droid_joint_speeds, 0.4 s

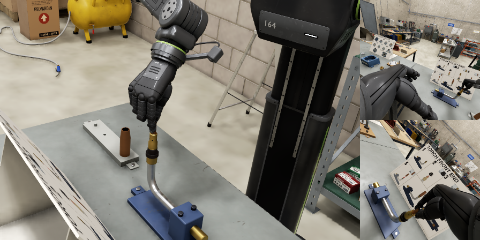R joints 89 18 -91 76 -122 67 -121, 646 -21 193, 0 0 -100, 99 11 0, 0, tips 6 33 105, 15 45 106, 6 38 57, -8 34 52, -18 34 46. L joints 59 117 -40 134 110 -39 72, 399 314 401, 32 -71 -63, -89 -45 6, 81, tips 13 10 103, 18 -89 104, 3 -89 105, -11 -90 102, -24 -88 86. Torso joints 825. Base. Camera 1141 381 570, -71 -50 -49, -61 79 9

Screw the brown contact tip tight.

[0.00, -0.01, 0.00, 0.00, 0.00, 0.00, 0.00, 1.00, 0.000, 0.011, -0.007, 0.000, -0.003, -0.005, 0.000, 0.000, 0.000, 0.000, 0.000, 0.003, -0.001, 0.000, 0.004, 0.01, 0.00, -0.02, -0.01, 0.01, 0.00, -0.02, 0.00, 0.000, 0.000, 0.000, 0.000, 0.000, 0.000, 0.000, 0.000, 0.000, 0.000, 0.000, 0.000, 0.000, 0.000, 0.000, 0.000, 0.000, 0.000, 0.000]
